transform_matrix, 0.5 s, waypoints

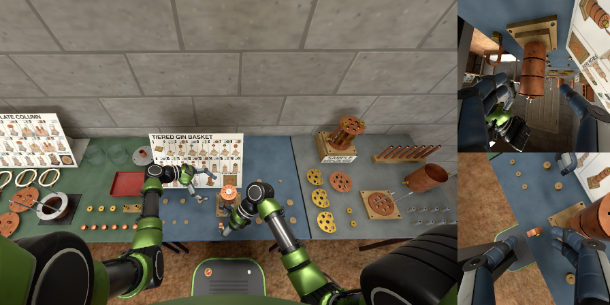R 306 17 147, 9 44 -89, 94 -35 -8, 52, tips 0 -35 146, 12 34 146, -12 34 147. L 451 86 151, -29 -81 -51, 94 -33 -1, 85, tips 0 52 146, 12 -50 147, -12 -50 147. Base. Head 0 58. Camera 101 0 1000, 53 0 -85, 0 -100 0
right matrix: 0.343 0.935 0.090 0.306 0.829 -0.346 0.438 0.017 0.441 -0.076 -0.894 0.147; gripper: 0.052; thumb: 0.000 -0.035 0.146; index: 0.012 0.034 0.146; middle: -0.012 0.034 0.147
left matrix: 0.163 0.943 -0.290 0.451 0.479 -0.333 -0.813 0.086 -0.863 -0.006 -0.506 0.151; gripper: 0.085; thumb: 0.000 0.052 0.146; index: 0.012 -0.050 0.147; middle: -0.012 -0.050 0.147
base: 0.000 0.000 0.000
head: -0.001 1.013

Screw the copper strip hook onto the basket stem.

right matrix: 0.049 0.999 0.023 0.305 0.866 -0.054 0.496 0.029 0.497 -0.004 -0.868 0.122; gripper: 0.053; index: 0.012 0.034 0.147; middle: -0.012 0.035 0.147
left matrix: 0.163 0.943 -0.290 0.451 0.478 -0.333 -0.813 0.086 -0.863 -0.006 -0.505 0.151; middle: -0.012 -0.051 0.147
